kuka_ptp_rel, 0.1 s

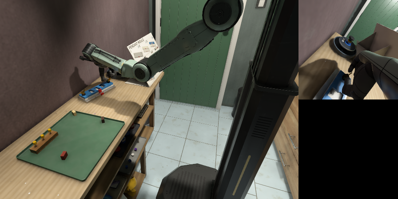R joints 6 44 61 -38 -103 83, 724 -192 57, 0 0 -100, -15 -99 0, 9, tips 22 36 128, 23 77 130, 8 52 84, -13 50 74. Torso joints 612. Base. Camera 65 713 585, 32 -78 -54, -93 -37 -2

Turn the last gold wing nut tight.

PTP_REL {A1 0.29, A2 -1.14, A3 3.35, A4 0.63, A5 0.23, A6 -3.30}
GRIP(12.3)
SET_thumb({thumb_x 0.3, thumb_y -1.1, thumb_z -0.1})
SET_middle({middle_x 0.0, middle_y -0.3, middle_z 3.2})
SET_ring({ring_x 0.2, ring_y 0.9, ring_z 1.1})
